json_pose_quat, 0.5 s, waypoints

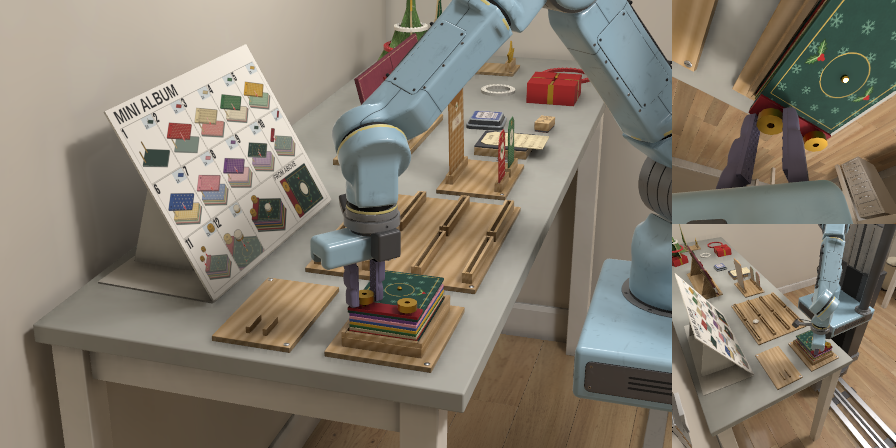R 421 367 70, 0 0 -100, -66 -75 0, 23. Camera 28 1584 683, 32 -87 -38, -94 -33 -2
{"arm": {"position": [0.421, 0.367, 0.070], "rotation": [0.001, 0.937, -0.350, 0.000], "gripper": 0.023}}

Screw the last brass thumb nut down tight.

{"arm": {"position": [0.417, 0.379, 0.069], "rotation": [0.001, 0.610, -0.792, 0.000], "gripper": 0.018}}
